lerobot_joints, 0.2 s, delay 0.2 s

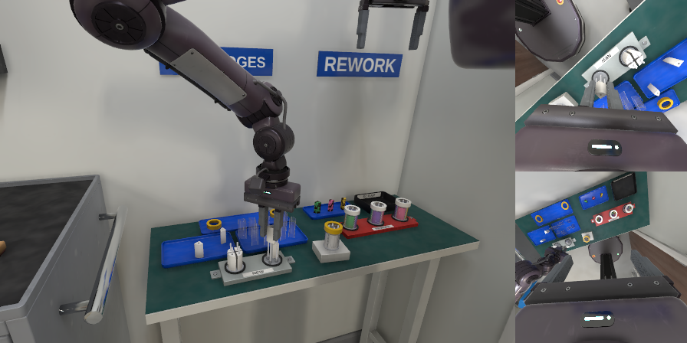R joints 153 -5 -137 100 -25 54 -160, 443 30 496, 0 0 -100, 0 -100 0, 110. L joints 39 66 -80 107 -58 -29 89, 323 292 97, 0 0 -100, 52 85 0, 20. Torso joints 923. Base. Camera -216 367 439, 94 -8 -34, -8 -100 2
{"right_j1.pos": 153.4, "right_j2.pos": -5.1, "right_j3.pos": -136.8, "right_j4.pos": 99.7, "right_j5.pos": -25.5, "right_j6.pos": 54.4, "right_j7.pos": -159.7, "right_grip.pos": 100, "left_j1.pos": 38.6, "left_j2.pos": 66.0, "left_j3.pos": -79.6, "left_j4.pos": 107.3, "left_j5.pos": -57.9, "left_j6.pos": -28.9, "left_j7.pos": 89.5, "left_grip.pos": 19, "t1.pos": 923.2, "forward.pos": 0.0, "left.pos": 0.0, "turn_left.pos": 0.0}

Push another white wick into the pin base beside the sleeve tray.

{"right_j1.pos": 153.4, "right_j2.pos": -5.1, "right_j3.pos": -136.8, "right_j4.pos": 99.7, "right_j5.pos": -25.5, "right_j6.pos": 54.4, "right_j7.pos": -159.8, "right_grip.pos": 100, "left_j1.pos": 37.8, "left_j2.pos": 64.9, "left_j3.pos": -80.0, "left_j4.pos": 105.5, "left_j5.pos": -56.4, "left_j6.pos": -29.1, "left_j7.pos": 88.3, "left_grip.pos": 17, "t1.pos": 923.2, "forward.pos": 0.0, "left.pos": 0.0, "turn_left.pos": 0.0}
